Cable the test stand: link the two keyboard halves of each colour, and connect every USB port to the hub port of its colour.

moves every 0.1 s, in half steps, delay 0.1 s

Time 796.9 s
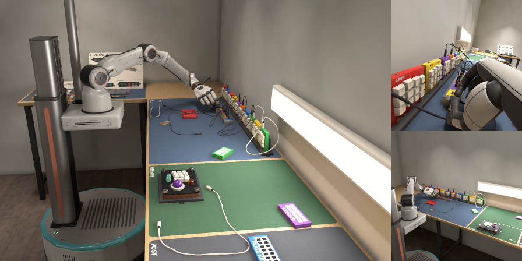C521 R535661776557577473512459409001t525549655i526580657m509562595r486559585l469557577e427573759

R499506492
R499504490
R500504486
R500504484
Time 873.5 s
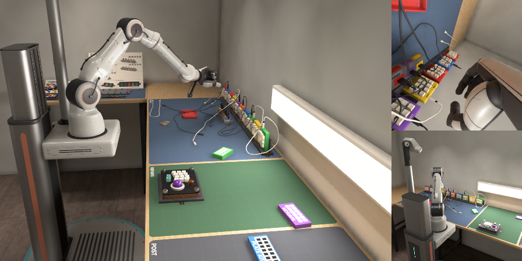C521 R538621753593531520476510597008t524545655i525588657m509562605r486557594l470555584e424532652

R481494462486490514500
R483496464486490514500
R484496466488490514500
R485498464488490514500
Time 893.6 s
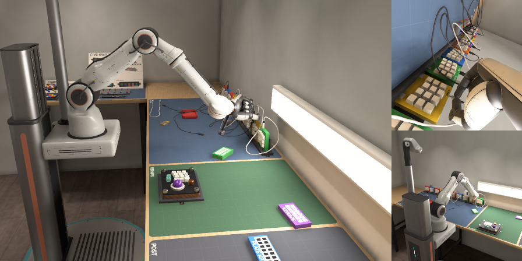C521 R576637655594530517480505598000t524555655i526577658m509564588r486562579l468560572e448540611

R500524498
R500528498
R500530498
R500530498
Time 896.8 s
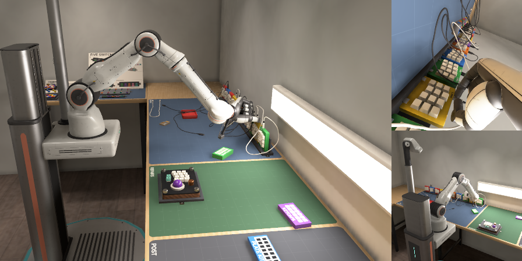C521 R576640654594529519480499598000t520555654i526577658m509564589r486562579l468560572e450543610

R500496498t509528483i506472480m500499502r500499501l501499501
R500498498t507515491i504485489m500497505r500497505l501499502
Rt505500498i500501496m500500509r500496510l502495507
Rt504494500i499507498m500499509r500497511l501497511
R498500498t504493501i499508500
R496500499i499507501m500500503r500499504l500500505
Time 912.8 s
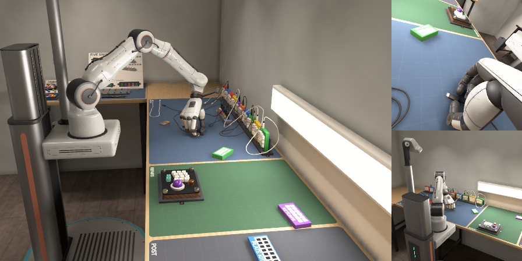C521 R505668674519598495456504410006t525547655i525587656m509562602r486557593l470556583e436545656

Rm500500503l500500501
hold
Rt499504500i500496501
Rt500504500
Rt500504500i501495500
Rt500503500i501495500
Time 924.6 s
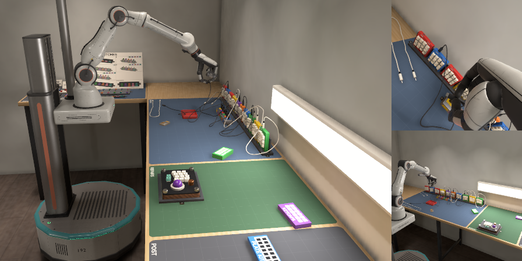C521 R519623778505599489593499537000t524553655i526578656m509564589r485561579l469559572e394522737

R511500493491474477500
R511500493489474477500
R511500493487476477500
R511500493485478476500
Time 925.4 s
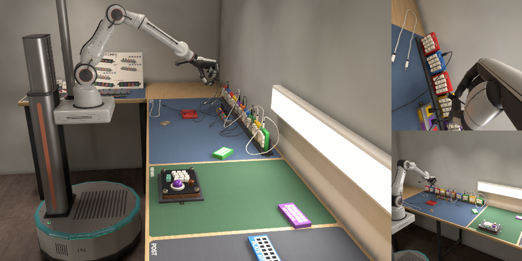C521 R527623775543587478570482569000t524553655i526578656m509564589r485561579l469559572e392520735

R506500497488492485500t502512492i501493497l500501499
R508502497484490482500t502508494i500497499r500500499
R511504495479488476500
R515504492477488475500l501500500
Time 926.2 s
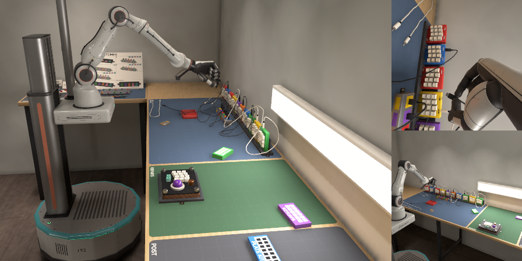C521 R535624773572561466552486584000t525553654i526579656m509564589r486561579l468560571e395522737

R520510496473494477500t502512494i501493498r500500501
R522510495471496477500i501493497
R524512495471496477500
R528514495471498477500t502510494i501495498r500500499
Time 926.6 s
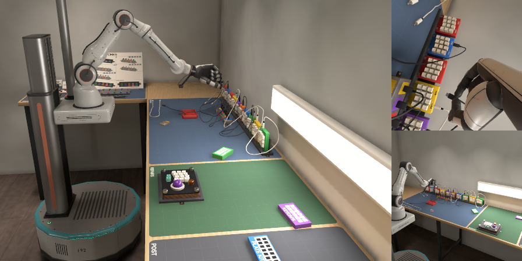C521 R540625772582540459546496589000t524553655i526579656m509564589r486561580l469559572e400526740

R532516494471500477500t502509495i501496499
R538520495482502484500t502510494i501494498
R544524497495502491500t502512493i501492497
R540520497t503514492i502491496
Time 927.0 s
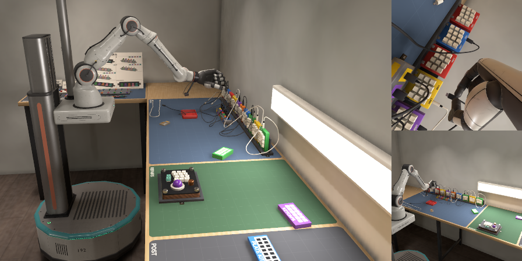C521 R549629771586521454547504588000t524553655i526579656m509564589r486561579l469559572e408534744

R528516499t503515491i502489495
R514506498502500500500t503517490i502488494
R504502498t503516491i502489495
Rt502512493i501493497l500501499
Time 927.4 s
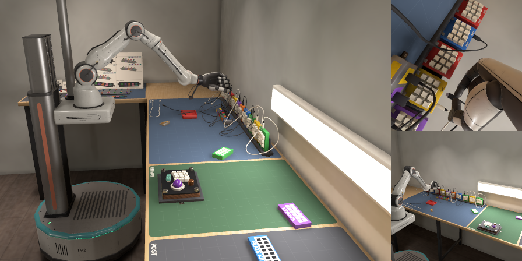C521 R554632771586520453547504588000t524553655i526578656m509564589r486561579l469559572e413541745

Rt502508495i500497499
hold
Rl501500501
hold
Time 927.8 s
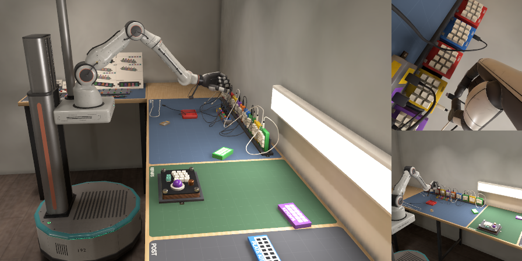C521 R554632771586520453547503588000t525553655i526579656m509564589r486561579l468560571e414541745

R498496498
hold
hold
hold
R508498499499496492500t502510494i501495498m500500501r500500501
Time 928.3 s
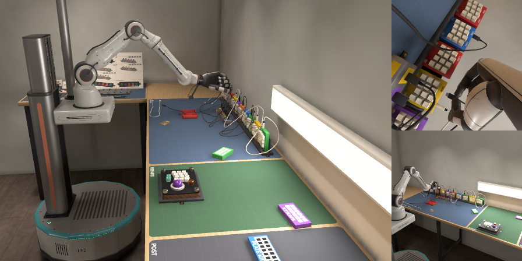C521 R554632771586520453547503588000t525553654i526579656m509564589r486561579l468560572e413541745

R516500502500490486500t502514492i502490496l501499501
R520504502502488484500t502516490i502488494
R520500502502488484500t503519488i503485492l501500500
R518502502501492490500t503517490i502489495m500500499r499501499
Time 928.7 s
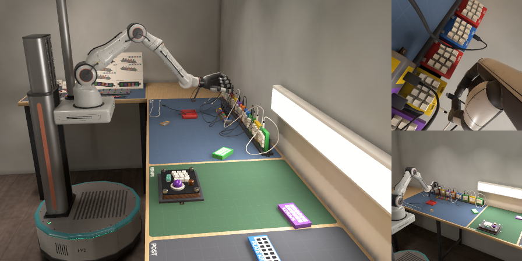C521 R557632772590514458542499591000t524553654i526578656m509564589r486561580l469559573e417544744

R514502500t503516490
R508500499500500498500t503515491i501490496l500500499
Rt503515491r500500499
hold
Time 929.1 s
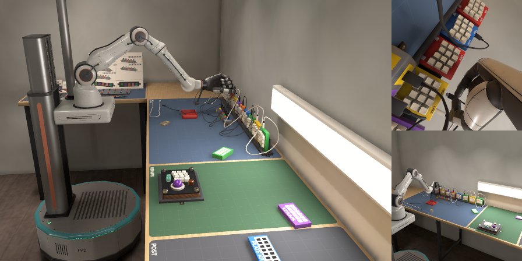C521 R561633772592510461539497592000t524553655i526578656m509564589r485562579l469560572e419548744

hold
R500498502501502512500
R500498504503504522500
R498498502502504516500t503517490i501489495
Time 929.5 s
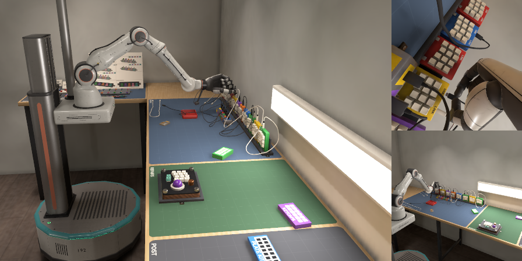C521 R561633772591513460540498592000t525553655i527578656m509564589r486561579l468559572e419547744

R498502498t503520488i502486493
R498504498t504523486i503483491
R498502498t504519488i503487493
Rt503515491i502490496
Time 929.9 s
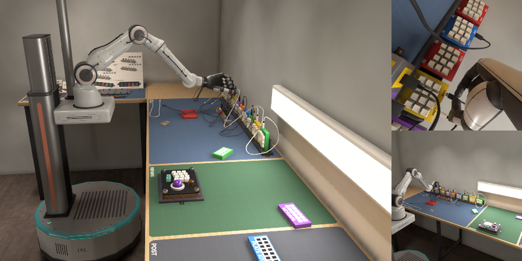C521 R561634773589519459542501591000t524553655i526578656m509564589r486561579l468559572e418546744

hold
R496502497t503518489i501487494
R494502497t504521487i502484492
Rt504524485i503482490
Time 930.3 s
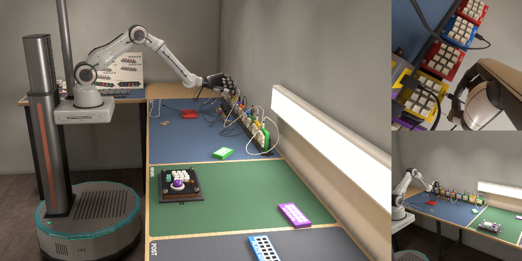C521 R561634773589519459542501591000t525553655i527578656m509564589r486561579l468559572e418546744

R496500498t505527482i504479488
Rt506529480i505477486
R498502498t506530478i505475484
R498504498
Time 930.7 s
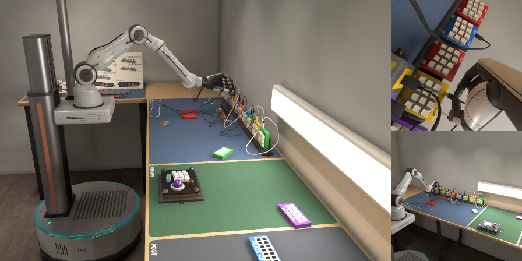C521 R561634773589519459542500591000t524554655i527578656m509564589r486561579l468559572e418546744

R498506498
hold
R500508498
R500510498
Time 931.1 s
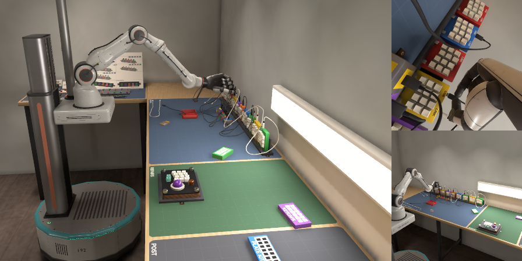C521 R561635773589519459542501591000t524554655i526578656m509564589r486561579l468559572e418546744

hold
R498510498
hold
hold
R498506496
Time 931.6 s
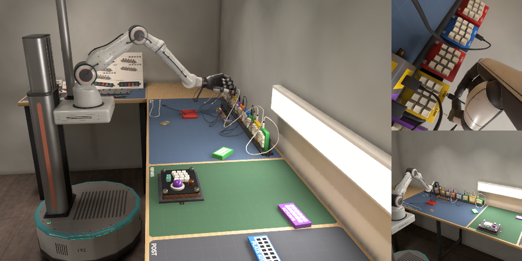C521 R561635773589519459542501591000t524554655i526578656m509564589r486561579l468559572e418547744

R498502496
R498502498498502500500
R498502496498504498500
R498504496500504498500
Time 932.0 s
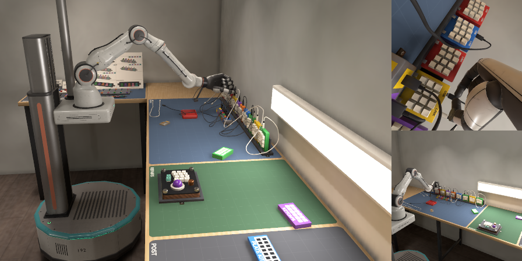C521 R561635773589519458542501591000t524554655i526578656m509564589r486561579l468559572e418546745

hold
R500508498
R500510498
R498514496
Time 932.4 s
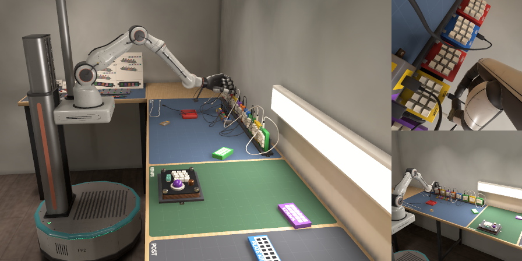C521 R561635773588518457544501590000t524554655i526578656m509564589r486561579l468559572e418547745

R498516496
hold
hold
R498510496
R498504496
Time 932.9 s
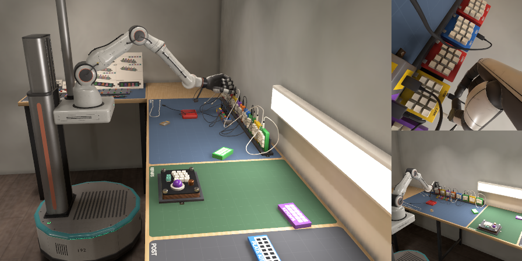C521 R561635773589518457543501590000t524554655i526578656m509564589r486561579l468559572e418547745

R500496496
R500492496
R498490498
R498494498t506531477i505476485
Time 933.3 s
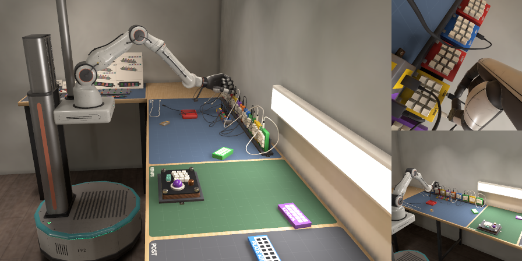C521 R561634773588519457544501590000t524554655i526578656m509564589r486561579l468559572e418546745

Rt505527480i504479488
Rt505524483i503483491m500501497r500501498l500501498
Rt504520487i502487494r500501497
Rt503515489i500490496r500501498
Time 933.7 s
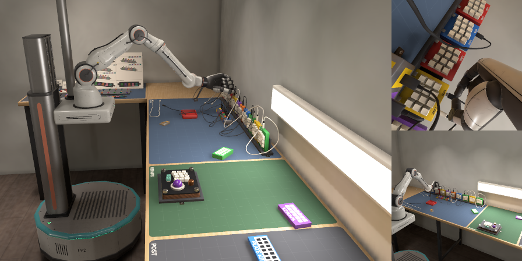C521 R561634773588518457544501590000t525554655i528578656m509564588r486562578l468560571e418546745

Rm500500501r499500500l501500501
hold
Ri501491496m500499502r500500502l501499502
hold
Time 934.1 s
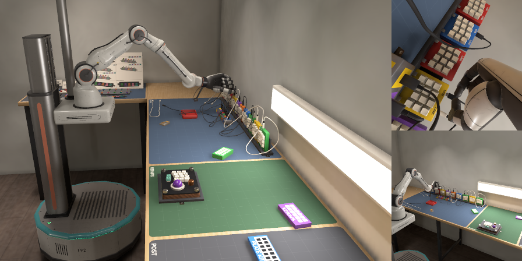C521 R561634773588518457544501590000t525553655i527578656m509565587r485562577l468560571e418546745

R500498500498500498500
R502498500496502497500
hold
R498498498
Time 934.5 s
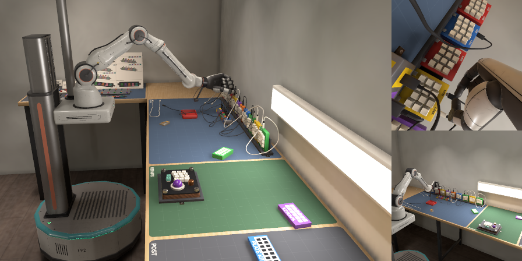C521 R561634773588517456544502590000t525553655i527578656m509564588r486562579l468559572e418547745

R498500498
R498502498
hold
R496500498t504517490m500500501r500499500
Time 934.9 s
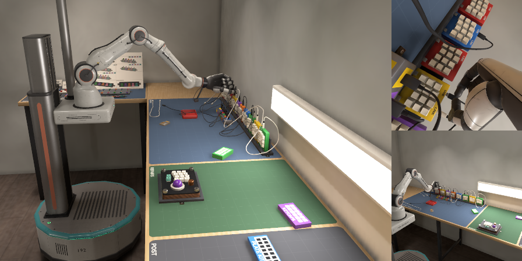C521 R561634773588516456544502590000t525553655i527578656m509564588r486562579l468559572e418547746

Rt504520487i502488495
R496500498t504523485i502485493
R496500497t505526483i503482491
Rt506528480i504479488
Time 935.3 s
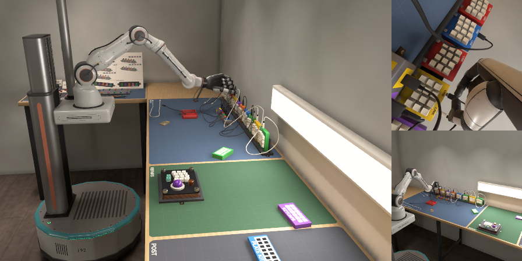C521 R561634773588516456544502590000t524553655i526578656m509564589r486561579l468559572e418547746

R498500498t506531478i505477487
R500502498i505476486
R500504498
R500504498t506532477
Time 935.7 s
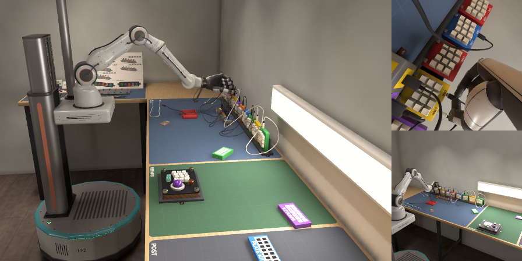C521 R561634773588516456544502590000t524553655i526578656m509564589r486561579l468559572e418547746

R500506498
hold
R500506498
hold
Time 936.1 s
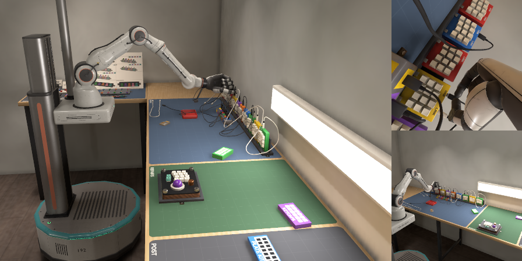C521 R561635773588516456544502590000t524553655i526578656m509564589r486561579l468559572e418547746

hold
R500504498
hold
R500502498500504500500
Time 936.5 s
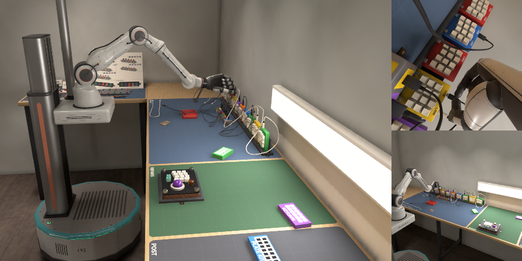C521 R561635773588516456544502590000t524553655i526578656m509564589r486561579l468559572e418547746

R500502498502508500500
R500502498502510500500
R500502498502510502500
R500504498
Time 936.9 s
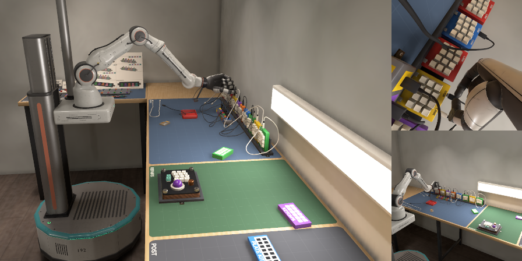C521 R561635773586517452548502588000t524553655i526578656m509564589r486561579l468559572e418548747

R500506498500504500500
R500508498
R500510498
R498512496
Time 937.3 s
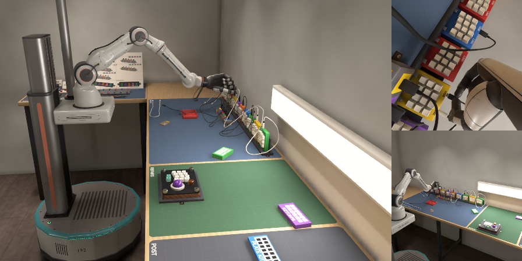C521 R561635773584518449551502586000t524553655i526578656m509564589r486561579l468559572e418548748

R498514496
hold
hold
R498510496
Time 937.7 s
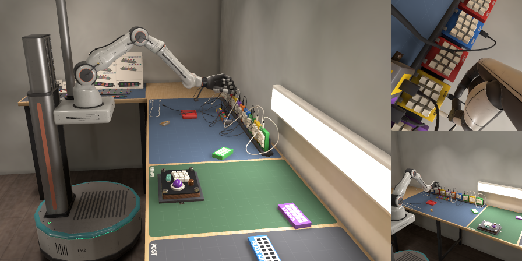C521 R561635773584517449551501586000t524553655i526578656m509564589r486561579l468559572e418549748

R498508498502500500500
hold
R498510498t507532476i505477487
R498512498
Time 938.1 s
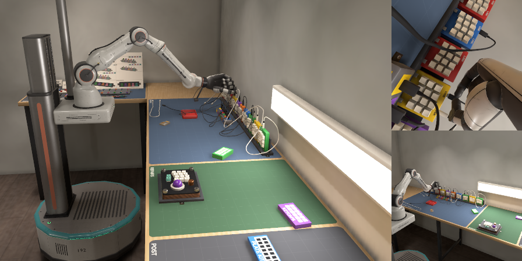C521 R561635773585518450551501586000t524553655i526578656m509564589r486561579l468559572e418549748

R498514498
R498516498
R498518496
hold
hold
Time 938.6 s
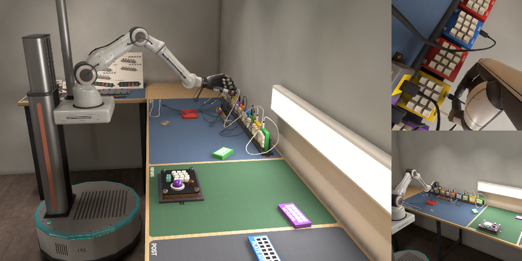C521 R561635773585517450551500586000t524553655i526578656m509564589r486561579l468559572e419549748

R498512498
R498506498
R498500498
R498498498
R498498498
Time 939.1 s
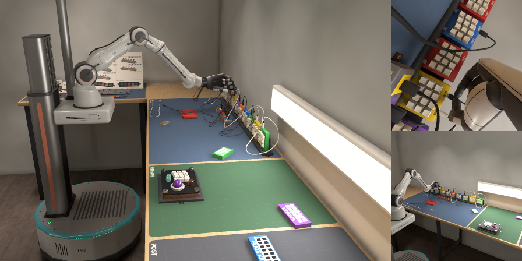C521 R561635773584518450551501586000t524553655i526578656m509564589r486561579l468559572e418549748

hold
hold
R500498498502498500500
R500500498
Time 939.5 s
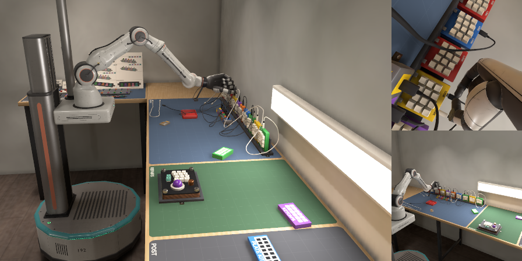C521 R561635773584518449551501586000t524554655i526578656m509564589r486561579l468559572e418548748

R498502498
R498508498
R500512498
R500514498
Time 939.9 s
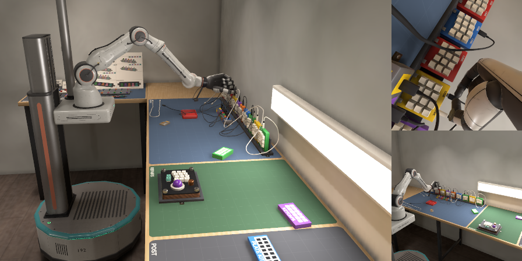C521 R561635773585518450550500586000t524554655i526578656m509564589r486561579l468559572e418548748

R498518496
R498520496
hold
R498520496t505529480i506474481
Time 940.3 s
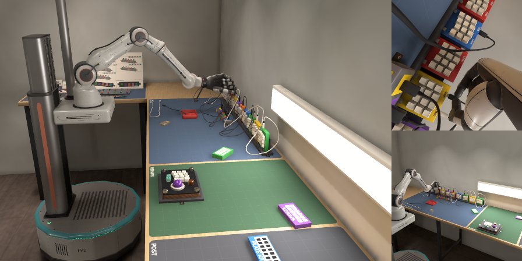C521 R561635773585517451550500586000t524554655i526578656m509564589r486561579l468559572e419549748

hold
hold
hold
R498516496500500500500
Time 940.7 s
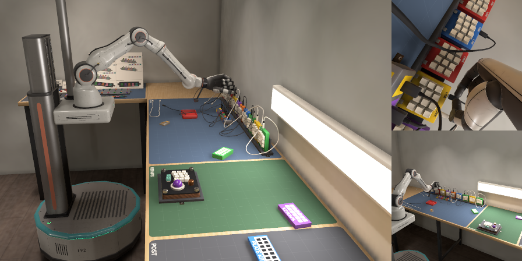C521 R561636773585518451550500586000t523553655i526578656m509564589r486561579l468559572e419549748

R498518496
R497524494498500500500
R495530495
R495528495500500500500
